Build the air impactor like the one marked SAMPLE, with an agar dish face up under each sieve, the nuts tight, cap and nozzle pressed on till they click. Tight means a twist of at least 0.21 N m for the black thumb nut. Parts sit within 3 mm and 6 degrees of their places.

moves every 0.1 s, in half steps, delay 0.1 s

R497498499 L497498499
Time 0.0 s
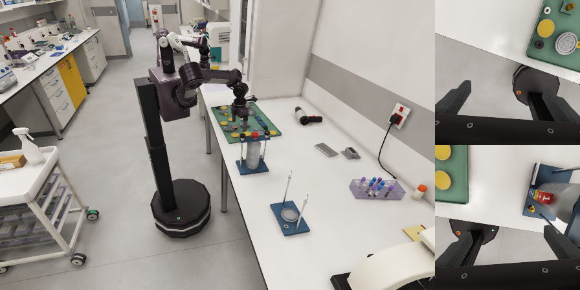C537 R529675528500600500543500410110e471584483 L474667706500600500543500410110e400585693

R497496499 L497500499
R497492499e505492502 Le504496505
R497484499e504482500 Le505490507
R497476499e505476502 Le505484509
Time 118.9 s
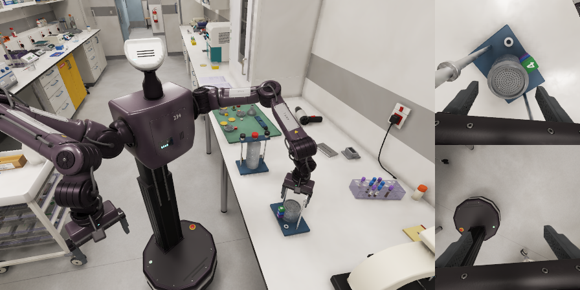C537 R420654338500600500430500429110e357564377 L581693412501600500414501550088e553599478

L499386503
L497388503e481444496
L495406515e480444503
L495424532e481448518
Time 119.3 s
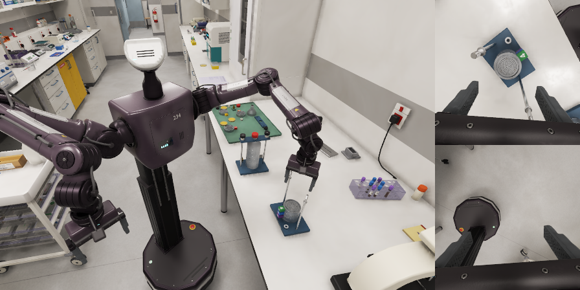C537 R420654338500600500430500429110e357564377 L580672412501600500414501550088e551590479

L493448554e487460539
L491468567e494478556
L492486559
L494496541
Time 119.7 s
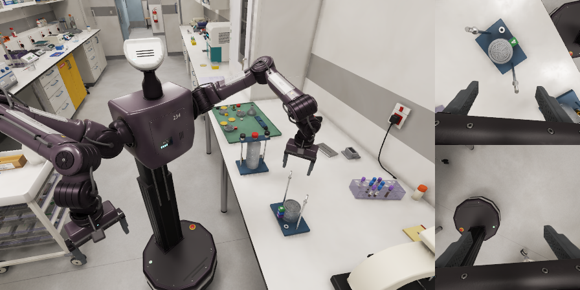C537 R420654338500600500430500429110e357564376 L579662425501600500414501550088e548581492

L496500519
hold
hold
hold
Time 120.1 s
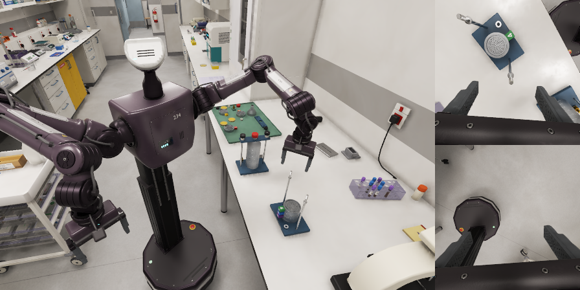C537 R420654338500600500430500429110e357564376 L579662427500600500414500550088e548581494

hold
B498503506
B493508516
B488513528
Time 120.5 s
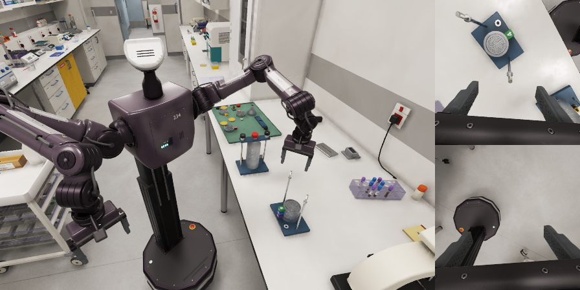C537 R422655338500600501431501427110e359564377 L579662431500600501413500549088e547581498

B483518538
B479523548
B475527557
B471530564
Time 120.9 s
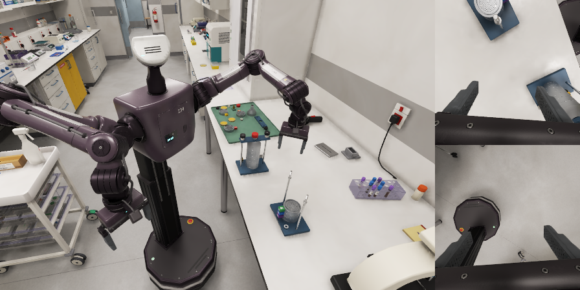C537 R440654353500600500443500418110e371564381 L582662467500600500407500536088e541581529

B469532569
B467534574
B466535577
B465535577
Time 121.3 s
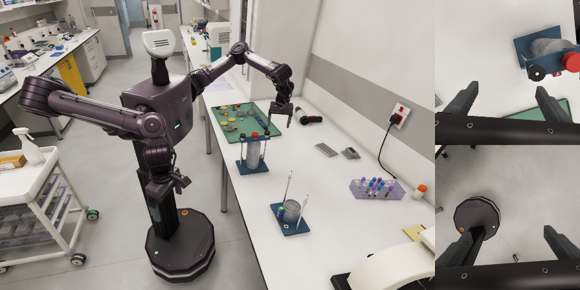C537 R463654379500600500462500407110e390564391 L576662521500600500401500514088e522581572

L497498503 B466535576
B467534574
B469532569
B472529563
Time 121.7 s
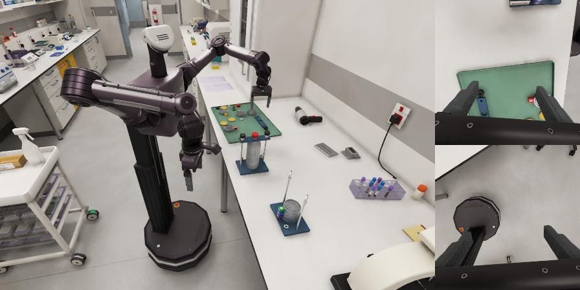C537 R480654411499600500484500401110e406564405 L558662575500600500400500491088e494581611

B475525555
B479521547
B484517537
B489513526
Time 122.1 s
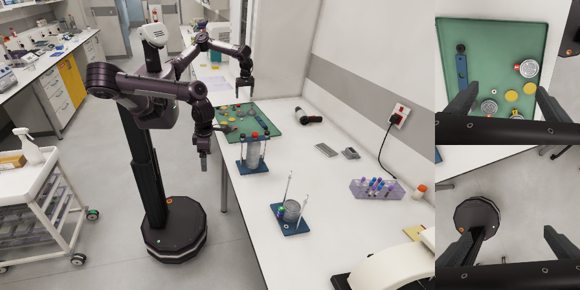C537 R487654432500600500499500400110e415564416 L539662606500600500403500477088e471581632

B494507515
hold
hold
hold
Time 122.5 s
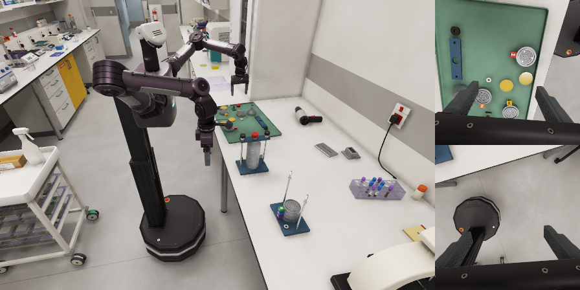C537 R488654436499600500501500400110e417564418 L536662611500600500403500474088e467581636

hold
hold
hold
hold
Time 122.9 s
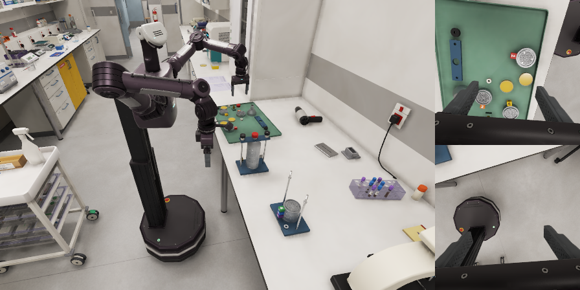C537 R488654435500600500501500400110e416564418 L536662611500600500403500474088e467581636

hold
hold
hold
L493506503
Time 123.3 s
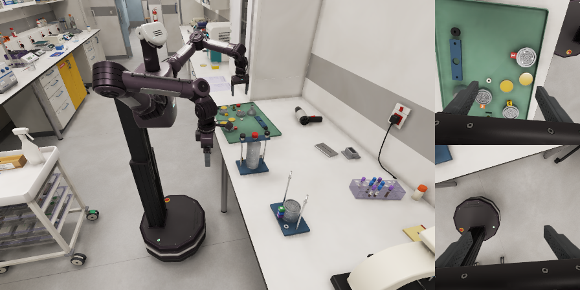C537 R488654435500600500501500400110e416564418 L536662611500600500403500474088e467581636

L486518508500496500500
L479534512500486500500
L472550517500474500486
L465564520500460500500
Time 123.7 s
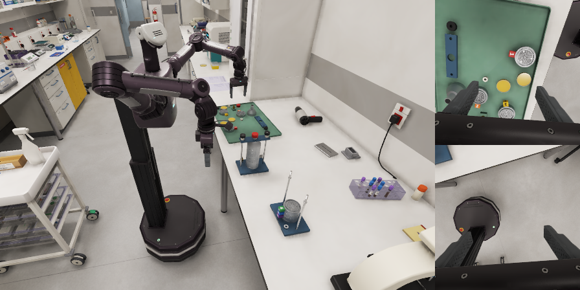C537 R488654435500600500501500400110e416564418 L532669613500600501407500464088e465585640

L461572521499448498500
L458576525499442498500
L456576525500440500500e480538527
L457578523500440500500e481534522
